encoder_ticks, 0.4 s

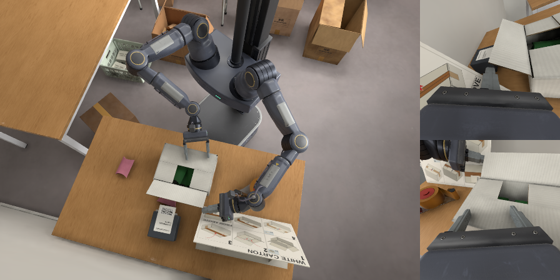R joints 2 83 50 103 21 -45 92, 491 208 119, 59 65 -48, 74 -67 0, 90. L joints 70 88 90 65 138 -47 -104, 649 400 131, 73 -61 -31, -67 -57 -47, 0. Torso joints 504. Base. Camera 688 476 1226, -25 -24 -94, -67 74 -1
2073,2993,2612,3219,2292,1538,3091,90,2849,3047,3071,2786,3621,1510,862,0,504,0,0,2048

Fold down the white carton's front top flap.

2069,2994,2604,3215,2306,1542,3086,90,2849,3005,3034,2838,3630,1543,931,0,503,0,0,2048
